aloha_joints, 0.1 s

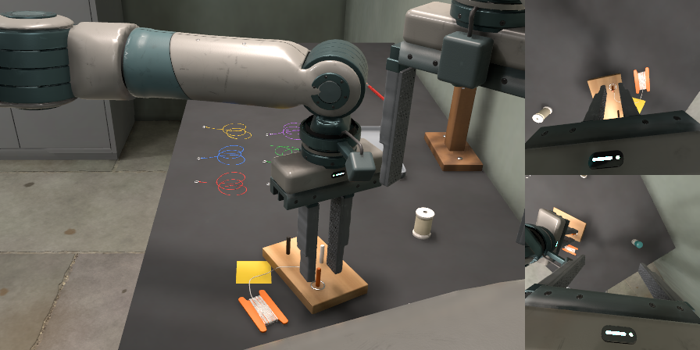R joints 92 33 -71 82 -92 110 -131, 683 -236 249, 0 0 -100, 0 -100 0, 128. L joints 83 -1 -86 57 81 -89 -54, 711 -66 55, 0 0 -100, -93 36 0, 29. Torso joints 620. Camera 240 -421 531, 62 61 -50, 70 -71 0
[1.448, -0.014, -1.500, 0.989, 1.420, -1.559, -0.938, 0.23, 1.600, 0.584, -1.235, 1.434, -1.598, 1.921, -2.294, 1.00, 0.620]

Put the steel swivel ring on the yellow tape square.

[1.446, -0.013, -1.517, 0.987, 1.428, -1.543, -0.940, 0.23, 1.601, 0.584, -1.235, 1.433, -1.597, 1.922, -2.295, 1.00, 0.619]
